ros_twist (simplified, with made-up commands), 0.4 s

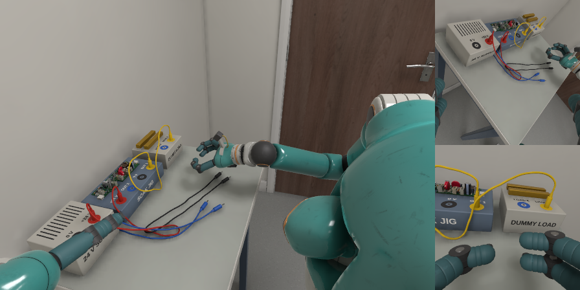R 500 -359 91, 94 -17 -29, -11 -97 22, 22, tips 0 -20 129, 12 19 130, -12 19 130. L 459 171 280, 32 -74 -59, -65 -63 43, 126, tips 0 75 145, 12 -74 147, -12 -74 147. Base. Camera 202 327 574, 27 -82 -51, -96 -29 -3

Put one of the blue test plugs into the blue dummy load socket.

right_twist: {linear: {x: -0.077, y: 0.094, z: -0.010}, angular: {x: -0.13, y: 1.00, z: 0.58}}
right_gripper: {position: 0.022}
right_thumb: {thumb_x: 0.000, thumb_y: 0.000, thumb_z: 0.000}
right_index: {index_x: 0.000, index_y: 0.000, index_z: 0.000}
right_middle: {middle_x: 0.000, middle_y: 0.000, middle_z: 0.000}
left_twist: {linear: {x: 0.000, y: 0.000, z: 0.000}, angular: {x: 0.00, y: 0.00, z: 0.00}}
left_gripper: {position: 0.126}
left_thumb: {thumb_x: 0.000, thumb_y: 0.000, thumb_z: 0.000}
left_index: {index_x: 0.000, index_y: 0.000, index_z: 0.000}
left_middle: {middle_x: 0.000, middle_y: 0.000, middle_z: 0.000}
cmd_vel: {linear: {x: 0.000, y: 0.000}, angular: {z: 0.000}}
